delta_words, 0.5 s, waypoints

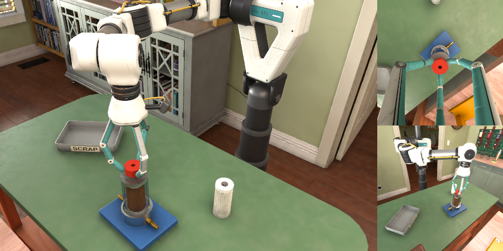R -123 549 618, 0 100 0, -42 0 -91, 38, tips 0 -25 199, 22 13 200, -22 13 199. Camera 744, 1 56 83, 100 -2 0

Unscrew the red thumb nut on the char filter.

R up 3 away 1 cw 20 open 7t500497500i503502501m497502500
